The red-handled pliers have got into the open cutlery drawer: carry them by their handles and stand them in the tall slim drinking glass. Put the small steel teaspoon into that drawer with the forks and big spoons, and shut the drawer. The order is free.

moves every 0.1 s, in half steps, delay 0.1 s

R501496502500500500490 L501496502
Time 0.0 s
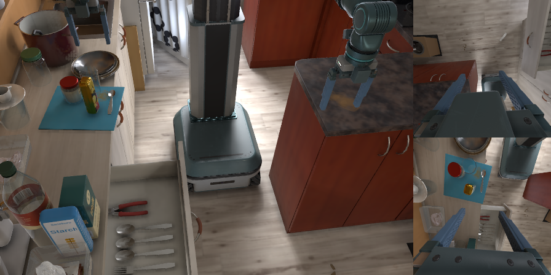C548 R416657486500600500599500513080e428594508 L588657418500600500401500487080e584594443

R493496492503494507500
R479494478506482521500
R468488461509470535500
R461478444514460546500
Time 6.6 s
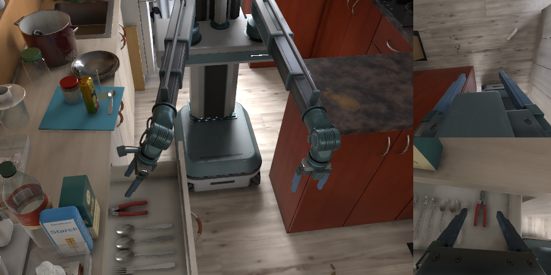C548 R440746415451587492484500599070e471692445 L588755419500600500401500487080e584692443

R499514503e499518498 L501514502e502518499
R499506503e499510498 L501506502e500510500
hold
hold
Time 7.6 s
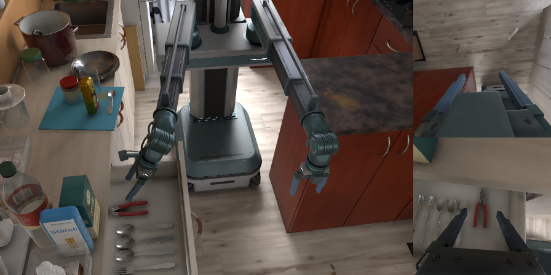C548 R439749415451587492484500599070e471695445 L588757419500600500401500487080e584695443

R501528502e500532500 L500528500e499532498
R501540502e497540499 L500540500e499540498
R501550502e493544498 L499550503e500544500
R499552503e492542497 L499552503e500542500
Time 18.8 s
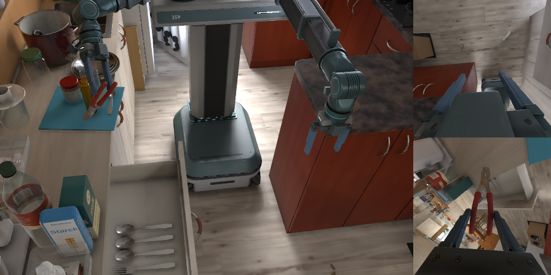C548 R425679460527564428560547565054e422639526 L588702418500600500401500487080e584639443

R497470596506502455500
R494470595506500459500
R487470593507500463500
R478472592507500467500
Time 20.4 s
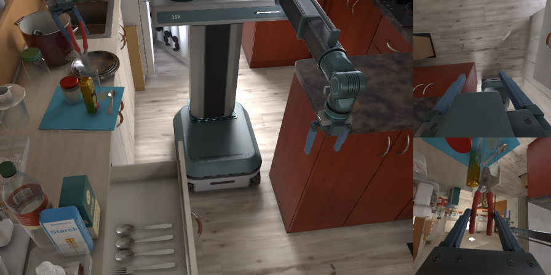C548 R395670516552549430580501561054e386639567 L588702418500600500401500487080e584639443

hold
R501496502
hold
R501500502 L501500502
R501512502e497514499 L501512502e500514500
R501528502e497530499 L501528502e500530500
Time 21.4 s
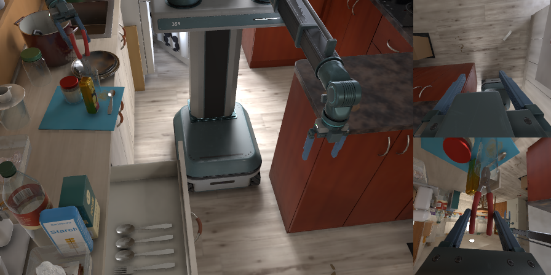C548 R394681516552551431579501561054e386650566 L588711418500600500401500487080e584650443

R503546501e502542499 L501554502e500542500
R501544502e500542500 L501554502e500542500
R501540502e498542501 L501548502e500542500
R501530504e497542503 L501538502e501542502
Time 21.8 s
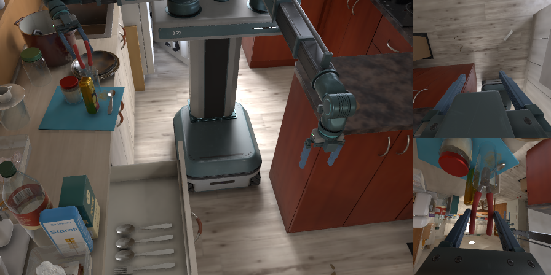C548 R395691516552551431579500561054e386660566 L588721418500600500401500487080e584660443

R501514504e499524503 L501520502e501524502
hold
hold
hold
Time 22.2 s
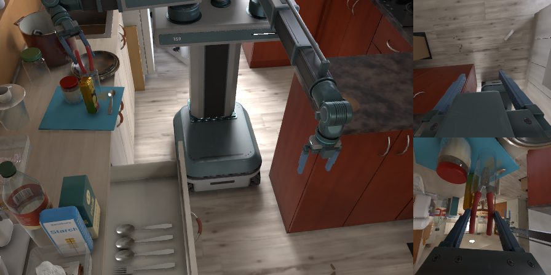C548 R395694516553549431580500561054e385663566 L588726418500600500401500487080e584663443

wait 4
R503502501501500502500
R504506499503500503500
R505510496506500504500
R505516496507500506500
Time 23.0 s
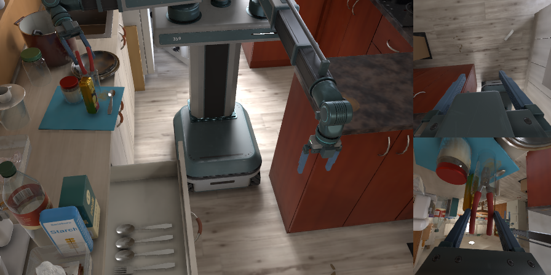C548 R395695515552552432579500561054e386663565 L588726418500600500401500487080e584663443

R505518496509500507500
R505516496509500507500
R504512499507500506500
R504508500504500505500
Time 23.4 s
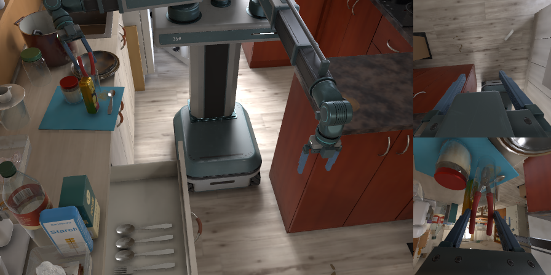C548 R396700514549559436579500561054e389663562 L588726418500600500401500487080e584663443

hold
R503500501501500502524
hold
hold
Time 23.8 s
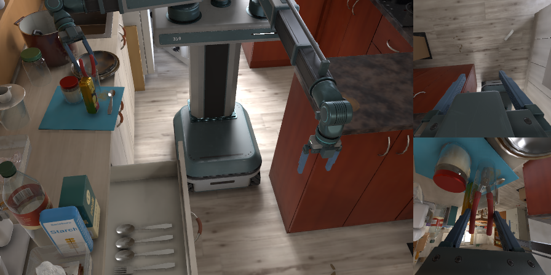C548 R396701514548561437579501561054e390663562 L588726418500600500401500487080e584663443

hold
hold
hold
hold
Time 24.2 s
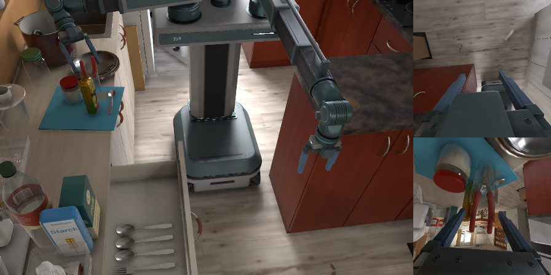C548 R396701514548561436579501561078e390663562 L588726418500600500401500487080e584663443

hold
R501494502 L503494501
R501484502e498486501 L503484501e501486502
R501468502e500472500 L501470504e501472502
R501454502e498462501 L501456504e501462502
R501444502e497456503 L501444502e500456500
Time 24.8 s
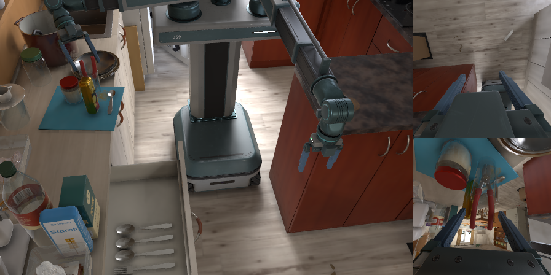C548 R396697513548560436579501561078e389657562 L588721419500600500401500487080e584657443

R501440502e497456503 L501440502e500456500
R501446502e499456503 L501442502e500456500
R501448504e500458500 L501442502e500458500
R503446501e501458502 L501440502e500458500
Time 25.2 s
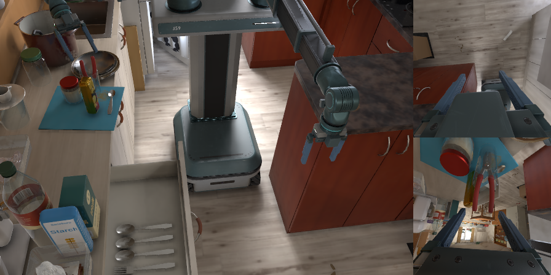C548 R396686514548559436579501561078e389647562 L588711418500600500401500487080e584647443

R501448502e500458500 L501442502e500458500
R501448502e500458500 L501442502e500458500
R501450502e500458500 L501442502e500458500
R501456502e502458499 L501450502e500458500
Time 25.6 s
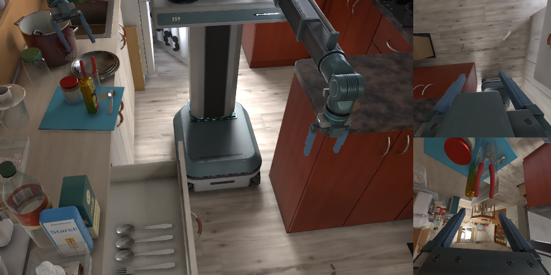C548 R396676514549559436579501561078e389637562 L588701418500600500401500487080e584637443

R503470501e503466497 L501464502e500466500
hold
hold
hold
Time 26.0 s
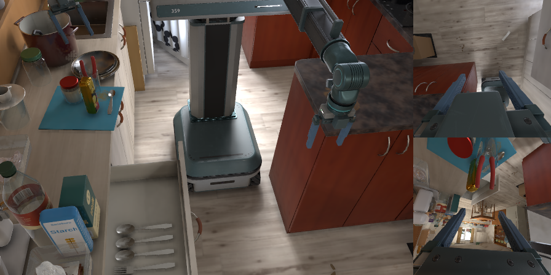C548 R396671513548561436579501561078e390633562 L588695418500600500401500487080e584633443

hold
R503498503502500499460
R519502493509496495460
R540508480517490489460
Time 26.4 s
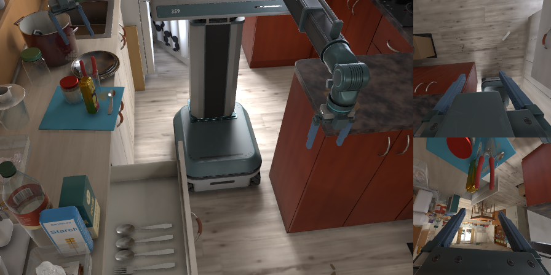C548 R398671513550561439579498562074e390633560 L588696419500600500401500487080e584633443

R554518474530486488460
R562528478541484488461
R563534486547484494500
R558538495552486501500
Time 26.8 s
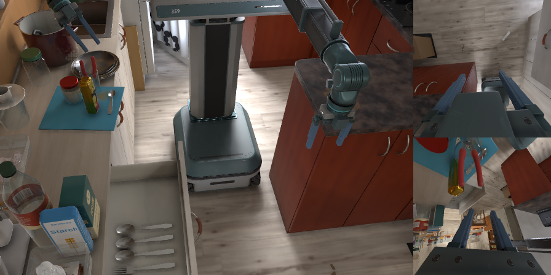C548 R411678508560572465570473566038e394633543 L588696418500600500401500487080e584633443

R548538503555490509500
R537536507554492518500
R526532507550492523500
R519528504548494531500
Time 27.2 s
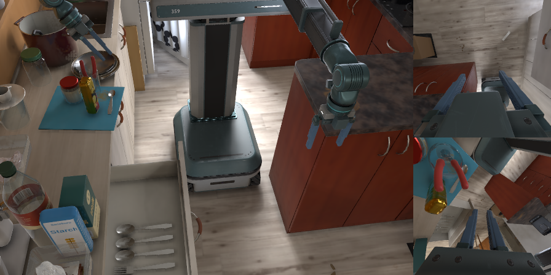C548 R419687508552585502570456556020e405633525 L588696418500600500401500487080e584633443

R510522503544494536500
R503514503542494542500 L501496502
R496504501539496545500
R490494497535496551500
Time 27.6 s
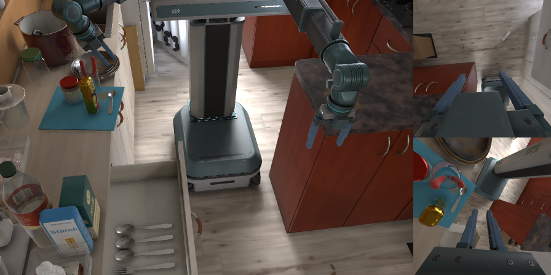C548 R420690508523592533581463545020e419633509 L588696418500600500401500487080e584633443

R480484497531496557500
R471474498525498559500
R468470500518500551500
R471472503511500539500
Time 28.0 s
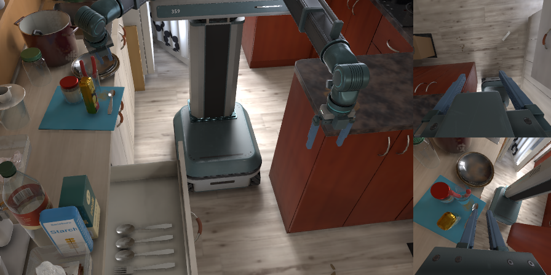C548 R414686507485585550591492541020e434633498 L588696418500600500401500487080e584633443

R483482505504500522500
R495492504
hold
R501496502500500500500
hold
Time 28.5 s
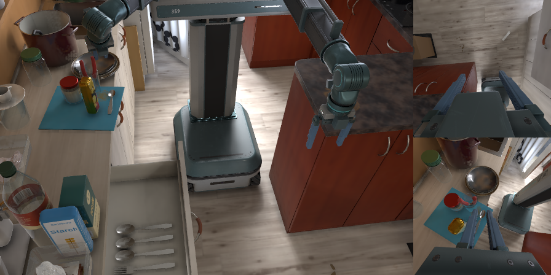C548 R412684507477582552591500541020e437633498 L588696418500600500401500487080e584633443

hold
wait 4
R499502503 L501500502
R499512503e497514499 L501510502e500514500
R501524502e499526498 L501524502e500526500
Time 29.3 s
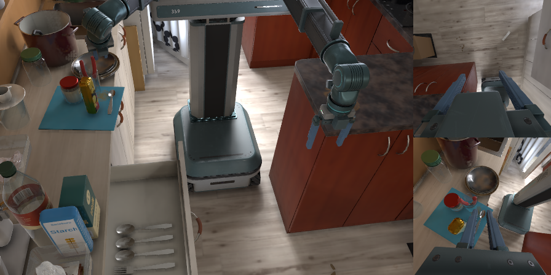C548 R412685508477582552591500541020e436634498 L588696418500600500401500487080e584634443

R501534502e499538498 L501534502e500538500
R501542502e498540501 L501542502e500540500
R501552502e497542503 L501550502e500542500
R501554502e498542505 L501554502e500542500
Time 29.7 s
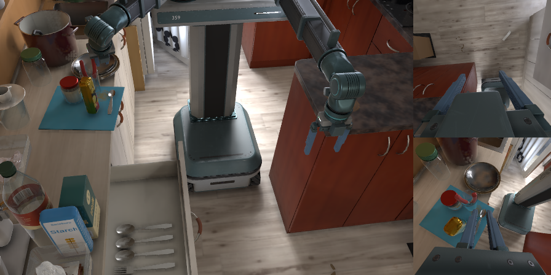C548 R412694507477582552591500541020e436643498 L588705418500600500401500487080e584643443

R501548502e498542501 L501552502e500542500
R501548502e499542498 L501552502e500542500
R501546502e499542498 L501552502e500542500
R501550502e498542501 L501554502e500542500
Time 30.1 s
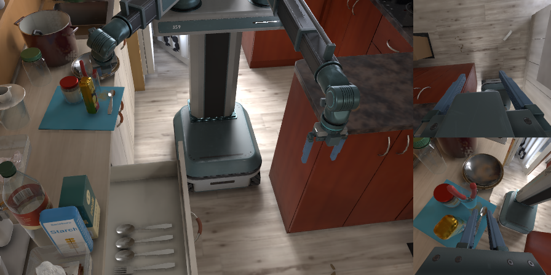C548 R412704507477583551591500541020e436653499 L588715418500600500401500487080e584653443

R501548502e500542500 L501552502e500542500
R501546502e499542498 L501552502e500542500
R501548502e499542498 L501554502e500542500
R501548502e498542501 L501554502e500542500
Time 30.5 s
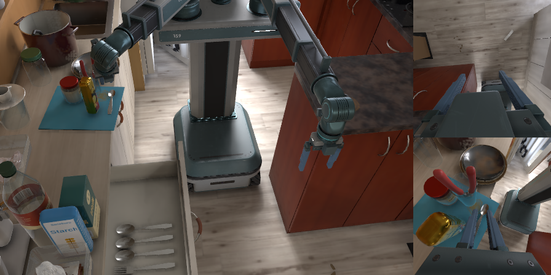C548 R412714507477583551591500541020e436663499 L588725418500600500401500487080e584663443

R501548502e500542500 L501552502e500542500
R501548502e500542500 L501552502e500542500
R501548502e500542500 L501554502e500542500
R501546502e499542498 L501552502e500542500
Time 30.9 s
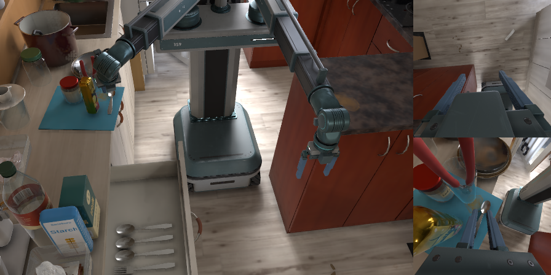C548 R412724507477583551591500541020e436673499 L588735418500600500401500487080e584673443

R501540502e500542496 L499546503e500542500
R501530502e502538493 L499534503e500538500
R501516502e500522496 L501520502e500522500
R501504502
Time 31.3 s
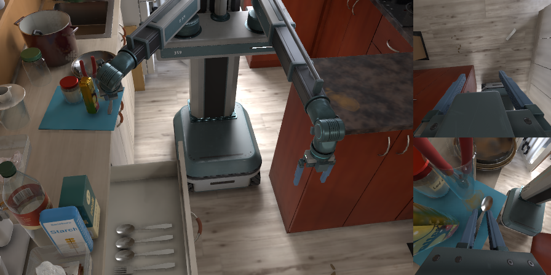C548 R412732507477582552591500541020e436681498 L588744418500600500401500487080e584681443

L501496502
hold
hold
R501498502500500500480
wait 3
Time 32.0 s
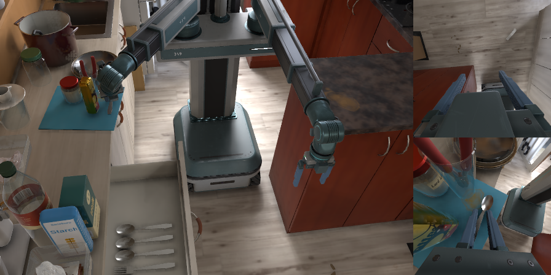C548 R412732507477582552591500541020e436681498 L588744418500600500401500487080e584681443

hold
hold
hold
hold
R501496502 L501494502
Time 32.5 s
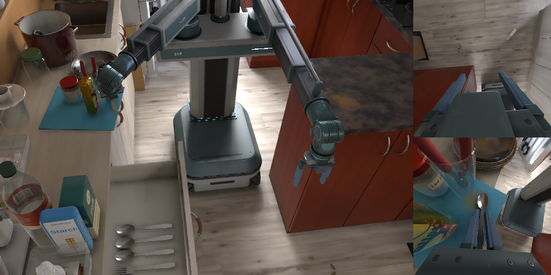C548 R412732507477582553591500541013e436681498 L588744418500600500401500487080e584681443

R501484502e499486498 L501484502e500486500
R501468502e497472499 L501468502e500472500
R501458502e497462499 L501456502e500462500
R501458502e497462499 L501458502e500462500
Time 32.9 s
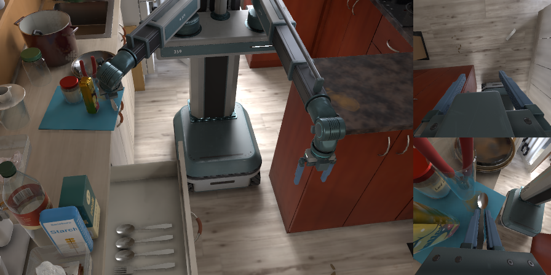C548 R412727507477582552591500541013e436676498 L588738418500600500401500487080e584676443

R499470503e499474498 L501470502e500474500
hold
hold
hold
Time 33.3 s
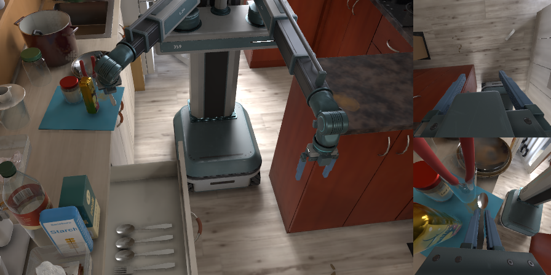C548 R412724508477582552591500541013e436672498 L588735418500600500401500487080e584672443

hold
R511492489503496503500
R523484476505488509500
R529476459508480516500
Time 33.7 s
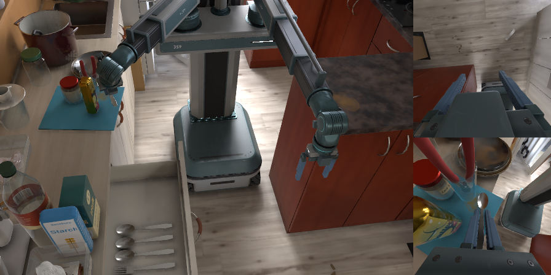C548 R414722505472580553589502545013e441672495 L588735418500600500401500487080e584672443

R530468445512474519500
R527462427513468523500
R524458413513462523500
R523458399514460520500
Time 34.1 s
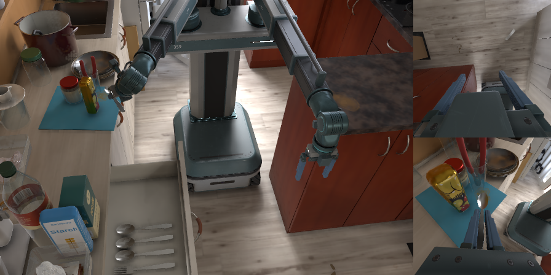C548 R420715489447568550575510566013e458672482 L588735418500600500401500487080e584672443

R522460391513460516500
R520470387513458512500
R523478384511458506500
R527492382510458498500
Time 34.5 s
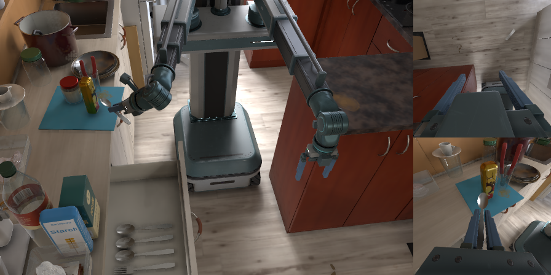C548 R425709463427558536549508587013e472672466 L588735418500600500401500487080e584672443

R530504383510460492500
R534518388509460484500
R541532390508460476500
R545544395505462468500
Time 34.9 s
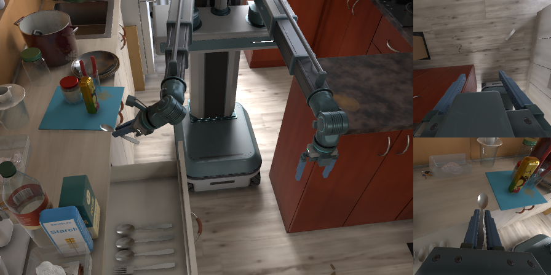C548 R434713437426565518521497598013e479672451 L588735418500600500401500487080e584672443

R549554399500466461500
R554560406497468454500
R555560416496472450500
R547546434493478455500
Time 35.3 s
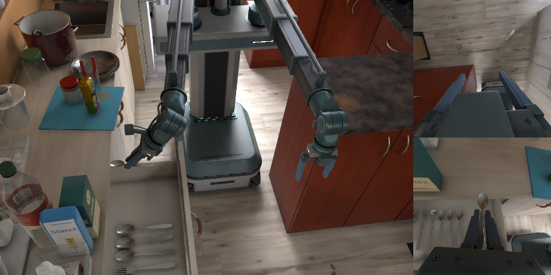C548 R445726416448585502495495600013e477672440 L588735418500600500401500487080e584672443

R536530454491486465500
R519514478494494479500
hold
hold
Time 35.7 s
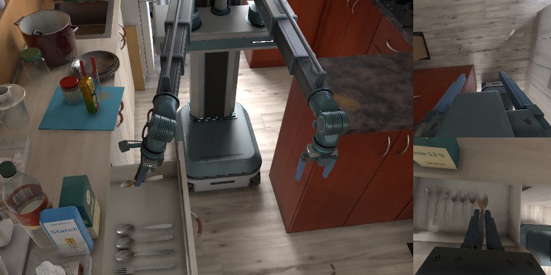C548 R450731409463593496488500599013e473672437 L588735418500600500401500487080e584672443

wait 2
R501496502
R501502502 L501502502
R501512502e502516499 L501512502e499516498
R501522502e502526499 L500522500e499526498
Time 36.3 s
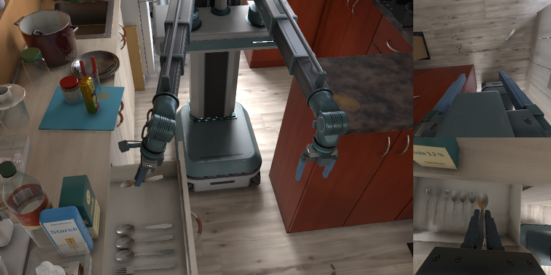C548 R450732409463593496488500599013e473674437 L588736419500600500401500487080e584674443

R501532502e499534498 L498532501e499534498
R501542502e497542499 L499542503e500542500
R498550501e495544498 L501550502e500544500
R498550501e493542498 L501552502e502542499
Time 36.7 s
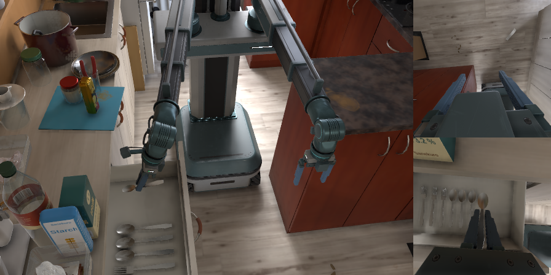C548 R450740409464593496488500599013e473683437 L588745418500600500401500487080e584683443

R501550502e497542499 L501552502e500542500
R501548502e500542500 L501550502e500542500
R501550502e499542498 L501554502e499542498
R501548502e499542498 L501552502e499542498
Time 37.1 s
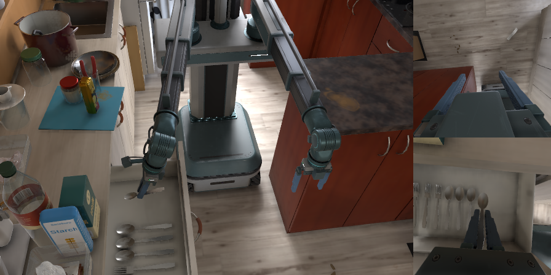C548 R450750409465593496488500599013e472693437 L588755418500600500401500487080e584693443

R499548503e500542500 L501552502e499542498
R499546503e500542500 L500550500e499542498
R500548500e499542498 L498552501e499542498
R500548500e499542498 L499550503e500542500
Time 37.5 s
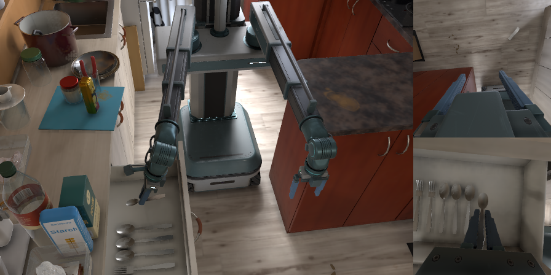C548 R450760409464593496488500599013e472703437 L588765418500600500401500487080e584703443

R501548502e500542500 L501550502e500542500
R501548502e500542500 L501552502e502542499
R501548502e499542498 L501552502e500542500
R501548502e499542498 L501552502e499542498
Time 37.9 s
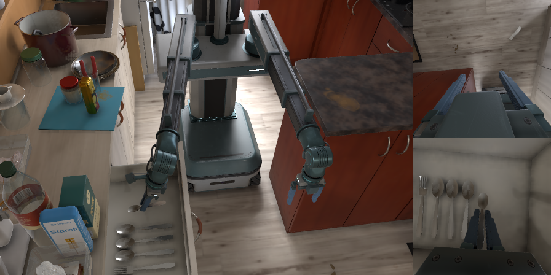C548 R450770409465593496488500599013e472713437 L588774419500600500401500487080e584713443

R501546502e500542500 L500550500e499542498
R500540500e504544499 L500544500e499544498
R500530500e506536500 L501532502e500536500
R501514502e503520501 L501516502e500520500
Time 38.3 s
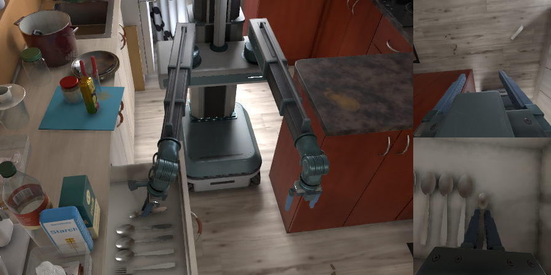C548 R450780409463593496488500599013e473722437 L588784418500600500401500487080e584722443

hold
hold
R501496502500500500513
hold
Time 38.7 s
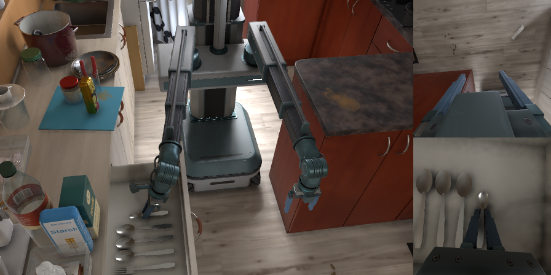C548 R450781409463593496488500599013e473723437 L588786418500600500401500487080e584723443

hold
hold
hold
hold
hold
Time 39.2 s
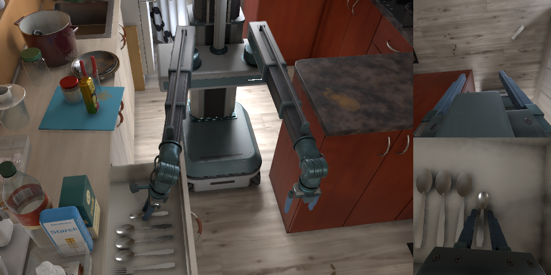C548 R450781409463593496488500599026e473723437 L588786418500600500401500487080e584723443

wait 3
R498496501
R487488499497496510500
R469474497497492525500
R457454495494490539500
R450434494490488551500
